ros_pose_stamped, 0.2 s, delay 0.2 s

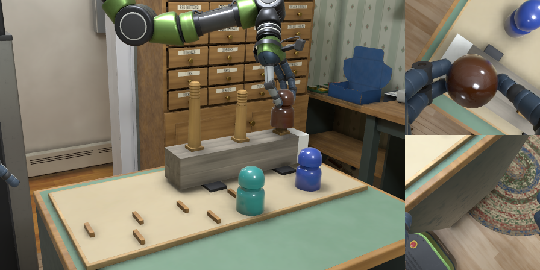R 515 -7 83, 39 43 -81, 80 -60 7, 126, tips 0 -75 146, 12 74 147, -12 74 147. L 492 664 182, 29 18 -94, 49 -87 -1, 45, tips 0 31 145, 12 -30 146, -12 -31 146. Base. Camera 1310 -26 433, -83 47 -32, 49 87 2
right_pose: {position: {x: 0.5151, y: -0.0067, z: 0.0832}, orientation: {x: -0.847, y: -0.436, z: -0.286, w: 0.105}}
right_gripper: {position: 0.1261}
right_thumb: {thumb_x: 0.0000, thumb_y: -0.0748, thumb_z: 0.1456}
right_index: {index_x: 0.0115, index_y: 0.0736, index_z: 0.1467}
right_middle: {middle_x: -0.0115, middle_y: 0.0736, middle_z: 0.1467}
left_pose: {position: {x: 0.4918, y: 0.6637, z: 0.1824}, orientation: {x: -0.952, y: -0.251, z: -0.167, w: 0.051}}
left_gripper: {position: 0.0446}
left_thumb: {thumb_x: 0.0000, thumb_y: 0.0313, thumb_z: 0.1448}
left_index: {index_x: 0.0115, index_y: -0.0296, index_z: 0.1464}
left_middle: {middle_x: -0.0115, middle_y: -0.0312, middle_z: 0.1464}
base: {forward: 0.0000, left: 0.0000, turn_left: 0.000}

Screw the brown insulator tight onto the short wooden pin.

right_pose: {position: {x: 0.5153, y: -0.0067, z: 0.0832}, orientation: {x: -0.847, y: -0.436, z: -0.286, w: 0.105}}
left_pose: {position: {x: 0.4919, y: 0.6628, z: 0.1830}, orientation: {x: -0.965, y: -0.193, z: -0.171, w: 0.035}}
left_gripper: {position: 0.0536}
left_thumb: {thumb_x: 0.0000, thumb_y: 0.0367, thumb_z: 0.1450}
left_index: {index_x: 0.0115, index_y: -0.0348, index_z: 0.1465}
left_middle: {middle_x: -0.0115, middle_y: -0.0364, middle_z: 0.1465}
base: {forward: 0.0000, left: -0.0001, turn_left: 0.000}
